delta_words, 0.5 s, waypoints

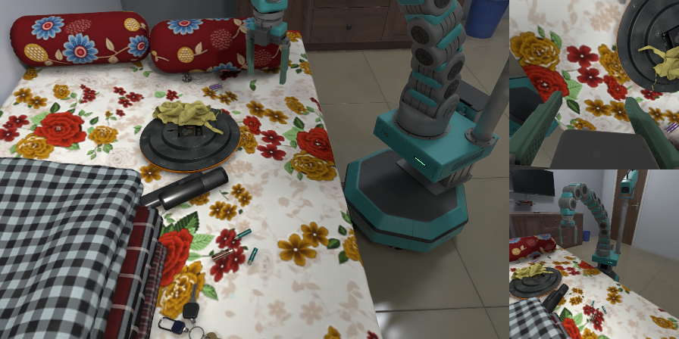R 27 541 895, -1 100 0, -88 -1 47, 80. Camera 771, -1 70 71, 100 1 0

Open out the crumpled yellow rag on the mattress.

R left 134 down 61 away 58 ccw 16 tipleft 2
